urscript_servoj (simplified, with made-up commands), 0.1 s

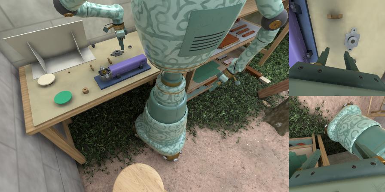R joints -31 40 -36 60 -53 27 -117, -23 -343 644, 11 44 -89, -53 78 32, 110. L joints 56 43 -93 102 81 -83 -3, 367 201 867, -1 0 -100, 100 -4 -1, 48. Torso joints 455. Base. Camera -528 354 1408, 60 -21 -77, -34 -94 -1
right: servoj([-0.5473, 0.7035, -0.6222, 1.0476, -0.9314, 0.4664, -2.0396])
right: rq_move(0)
left: servoj([0.9846, 0.7501, -1.6162, 1.7820, 1.4148, -1.4526, -0.0443])
left: rq_move(145)
set_torso([0.455])
set_base([0.000, 0.000, 0.0000])

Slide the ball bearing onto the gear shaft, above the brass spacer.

right: servoj([-0.5473, 0.7031, -0.6214, 1.0467, -0.9312, 0.4676, -2.0412])
left: servoj([0.9968, 0.6002, -1.5946, 1.5807, 1.4443, -1.4414, -0.1084])
